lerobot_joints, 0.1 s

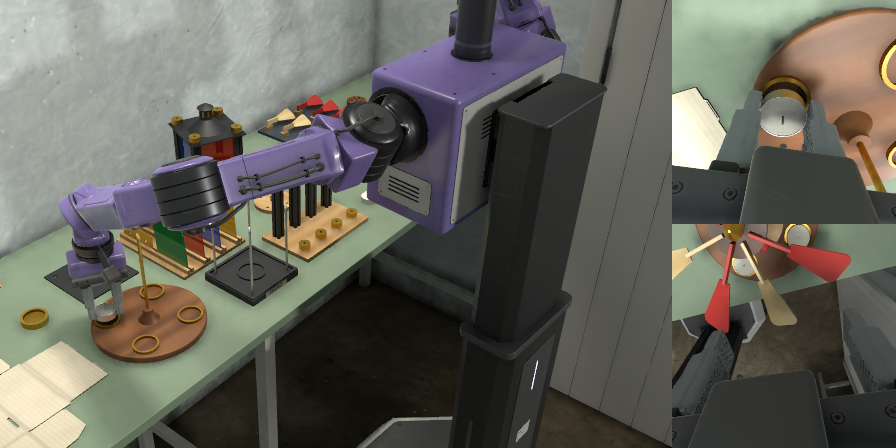R joints 160 -14 -44 129 47 -59 -46, 330 -430 270, 0 0 -100, 0 -100 0, 94. L joints 115 81 37 91 -66 -72 0, 432 525 47, 0 0 -100, -44 -90 0, 37. Torso joints 797. Base. Camera -627 1095 986, 55 -62 -55, -74 -67 2
{"right_j1.pos": 159.9, "right_j2.pos": -14.0, "right_j3.pos": -44.2, "right_j4.pos": 128.9, "right_j5.pos": 47.3, "right_j6.pos": -58.5, "right_j7.pos": -46.4, "right_grip.pos": 100, "left_j1.pos": 114.5, "left_j2.pos": 81.1, "left_j3.pos": 36.7, "left_j4.pos": 90.7, "left_j5.pos": -66.5, "left_j6.pos": -71.6, "left_j7.pos": 0.4, "left_grip.pos": 39, "t1.pos": 797.0, "forward.pos": 0.0, "left.pos": 0.0, "turn_left.pos": 0.0}

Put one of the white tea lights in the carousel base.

{"right_j1.pos": 159.9, "right_j2.pos": -14.0, "right_j3.pos": -44.1, "right_j4.pos": 128.9, "right_j5.pos": 47.3, "right_j6.pos": -58.5, "right_j7.pos": -46.4, "right_grip.pos": 100, "left_j1.pos": 113.4, "left_j2.pos": 80.0, "left_j3.pos": 36.3, "left_j4.pos": 90.1, "left_j5.pos": -66.4, "left_j6.pos": -69.8, "left_j7.pos": 0.0, "left_grip.pos": 37, "t1.pos": 797.0, "forward.pos": 0.0, "left.pos": 0.0, "turn_left.pos": 0.0}
